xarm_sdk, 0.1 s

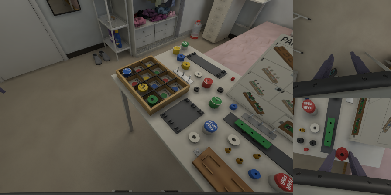R 157 -646 98, 10 7 -99, 63 -78 1, 46. L 473 629 93, 0 0 -100, 90 -43 0, 62. Base. Head 0 52. Camera 145 0 504, 62 0 -79, 0 -100 0
right.set_servo_cartesian([156.7, -645.7, 98.0, 179.4, -7.1, 38.8])
right.set_gripper_position(308)
left.set_servo_cartesian([473.0, 629.5, 92.8, -180.0, 0.0, 64.8])
left.set_gripper_position(410)
base.move(0.0, 0.0, 0.0)
head.move(0.1, 52.0)

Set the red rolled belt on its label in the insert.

right.set_servo_cartesian([184.5, -599.5, 96.9, 180.0, -7.7, 41.0])
right.set_gripper_position(269)
left.set_servo_cartesian([473.1, 629.4, 92.7, -180.0, 0.0, 64.8])
base.move(-0.2, 0.0, 0.0)
